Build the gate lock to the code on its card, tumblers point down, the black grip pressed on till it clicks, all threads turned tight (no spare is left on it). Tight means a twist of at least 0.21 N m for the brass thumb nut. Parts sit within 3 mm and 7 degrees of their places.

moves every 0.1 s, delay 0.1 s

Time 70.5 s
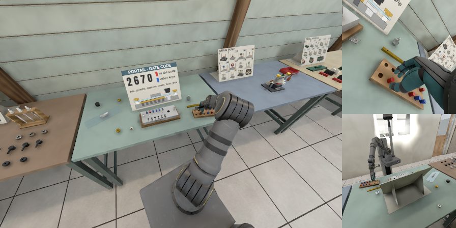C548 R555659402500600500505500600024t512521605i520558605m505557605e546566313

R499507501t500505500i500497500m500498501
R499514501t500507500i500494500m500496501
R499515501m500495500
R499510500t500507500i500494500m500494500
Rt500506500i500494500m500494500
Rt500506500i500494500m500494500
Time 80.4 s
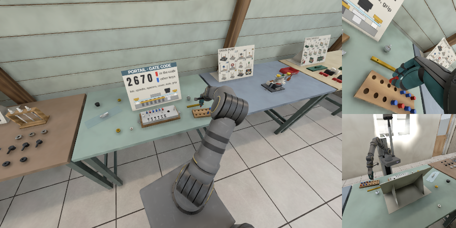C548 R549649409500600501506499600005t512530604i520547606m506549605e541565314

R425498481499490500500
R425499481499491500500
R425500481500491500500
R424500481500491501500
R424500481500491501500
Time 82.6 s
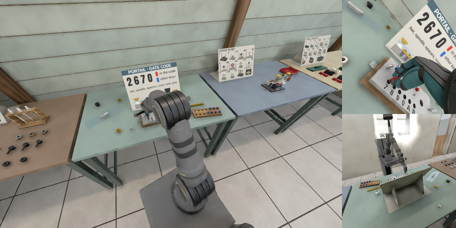C547 R460653387500600500470500595005t512530604i520547606m506549605e500559308

R502500501
hold
hold
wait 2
R500501500
R499504501
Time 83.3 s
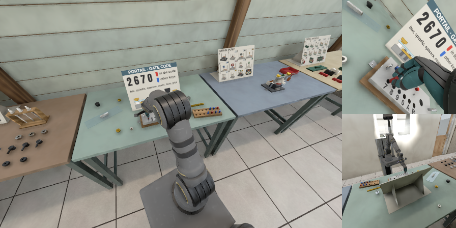C547 R461653387500600500470500595005t512530604i520547606m506549605e500559308

R499511501
R499517501
R500518500
R500515500
R501509500
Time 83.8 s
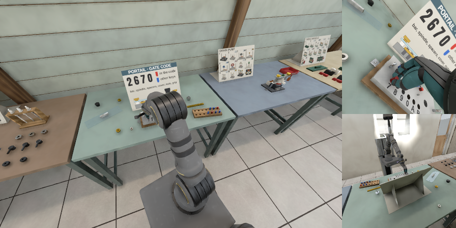C547 R460659387500600500470500595005t512530604i520547606m506549605e498561309

hold
hold
hold
Rt500504499i500498499
R501499500t500501500i500499500m500499500
Rt500499500i500501500m500501500
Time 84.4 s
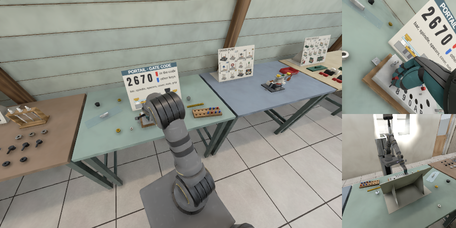C547 R460660387500600500470500595006t512530605i520547606m506549605e497562310

Rt500499500i500502500m500502500
R500499501t500498500i500502500m500502500
R500497501t500497500i500503500m500503500
R500492501t500494500i500507500m500506500
R503486501t501493500i500509500m500507500
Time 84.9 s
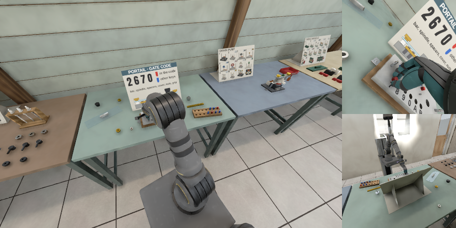C548 R460659387500600500470500595013t511526605i520551606m506553605e497561309

R515479502m500505500
R532477505
R550480508500504500500
R563486510500508500500
R570493511500510500500
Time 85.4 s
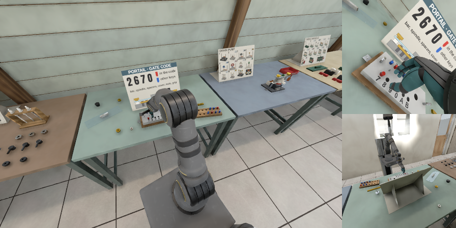C547 R472652389500600500473500596024t512521605i521558606m506558605e507557308

R574497512500510500500
R575499512500510500500
R576500512500509500500
R575500512500509500500
R575500512500509500500
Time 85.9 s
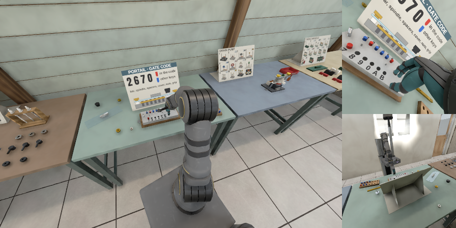C547 R501651394499600500486500599025t512521605i521558606m506558605e520556308

R575500512499509500500
R575500512499509499500
R575500512500508499500
R575499512500508500500e540511501
R575500511500508500500e540513501
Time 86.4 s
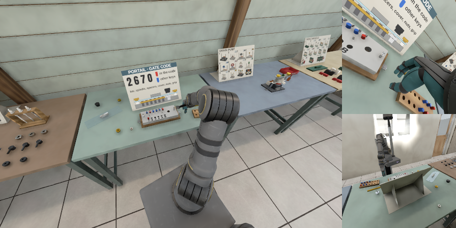C548 R530651398500600500497500600025t512521605i521558606m506558605e534558309

R575500511500509500500e538515501
R575502511500510500500e533516503
R573504512500511499500e529518506
R568511511500509499500
R559517509500507499500
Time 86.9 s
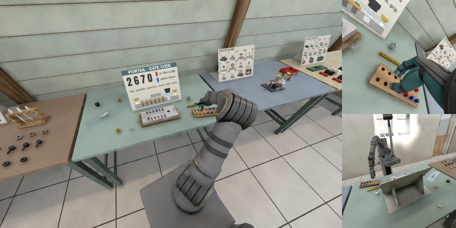C547 R559652403500600499510501600025t512521605i521558606m506558605e548565310

R542521506
R525520504
R511514502
hold
R501502500501500500500
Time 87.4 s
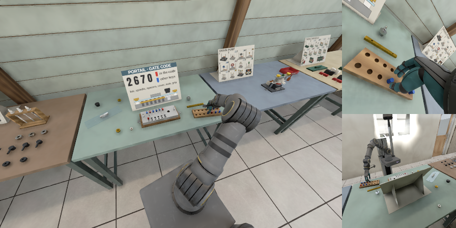C548 R570659404500600499513501599025t512521605i521558606m506558605e554571313

hold
hold
hold
R498508501t500507500i499493500m500495500
R498515501
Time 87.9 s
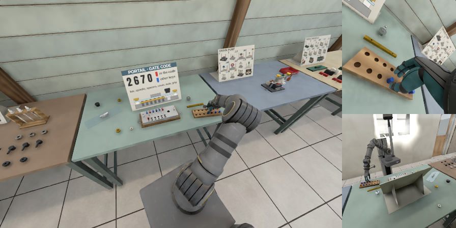C547 R570659404500600500513500599023t512522605i520557606m506557605e554572313

R498516501i500493500m500495500
R499510500t500506500i500493500m499495500
Rt500505500i500493500m500495500
Rt500505500i500493499m500495500
Rt500502500i500494499m500495500
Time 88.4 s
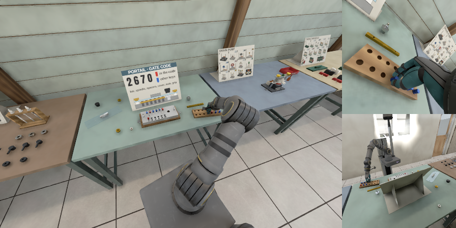C547 R570663404500600500513500599006t512529605i520547606m506550606e554573314

Rt501505498i499497499m500499499
R500494500t501508497i499497498m499498498
R499487500i499498499
R494474500t501508498i499496499m500496499
R486464498i499495499
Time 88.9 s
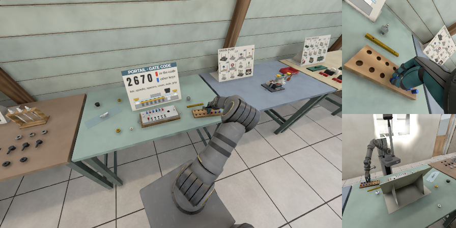C548 R569660404500600500513500599004t513531604i520546606m505550605e554572313

R469462496500498500500
R451467493500495500500
R437478491500493500500
R430487490499492500500
R428494489499492500500
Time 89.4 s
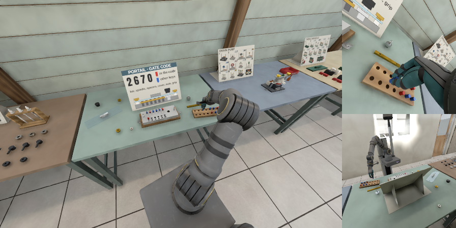C547 R552649402500600501507499600004t513531605i520545606m506549606e544562308

R427497489499493500500
R427499489500493500500
R427500489500493500500
R427500489500493500500
R427500489500493500500
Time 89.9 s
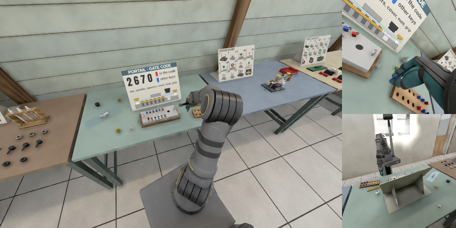C547 R524648397500600500498500600004t513531605i520545606m506549606e530556307

R427499489500493500500
R427499489500493501500i499497499m499495498
R427500489499492501500
R427500489499492500500
R426501489500492500500
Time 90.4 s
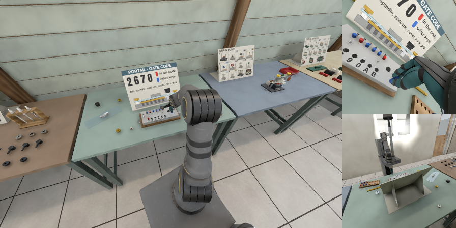C547 R495648393500600500488500599004t513531605i520545606m505549606e516555306

R427502489500492500500e472504502
R432506490500493500500
R440509491500494500500
R455512494
R471513496
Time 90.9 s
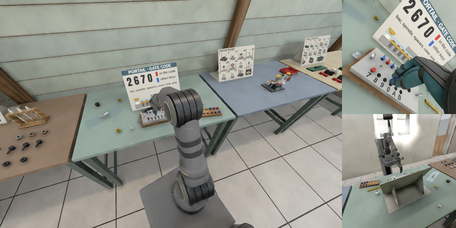C548 R470651389500600500479500598004t513531605i520545606m505549606e506557307

R486511498
R494506499
hold
hold
hold
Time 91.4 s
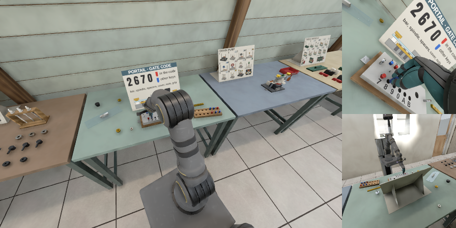C547 R466653389500600500479500598004t513531605i520545606m505549606e502559308

R500503501501500501500
R500507502502500502500
R500513502
R500516501
R500516500501500500500
R501514500
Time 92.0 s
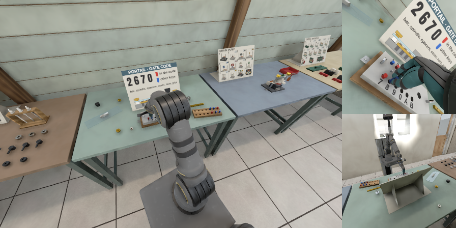C547 R466657389499600502479498598004t513531605i520545606m505549606e499560309

R500509500
hold
hold
hold
hold
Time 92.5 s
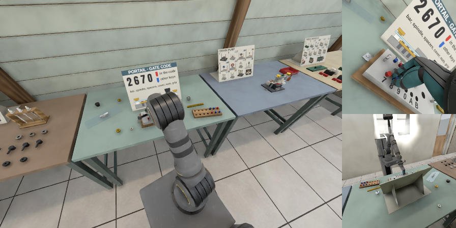C547 R466660389499600502479498598004t513531605i520545606m505549606e496561309

Rt500504499i500498500m500498499
R501499501t500499500i500499500m500499500
Ri500501500m500501500
Rt500498500i500502499m500502500
Rt500498500i500504500m500503500
R500498500t500497500i500504500m500503500
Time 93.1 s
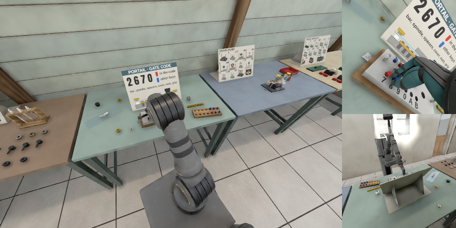C547 R466660389499600502479498598007t513529605i521546606m505551606e497561309

R500492500t500493500i499511500m500508500
R503485501t500493499i499510499m500507499
R516479504m500504499
R533477508i500503500
R551480512500504500500t500499500
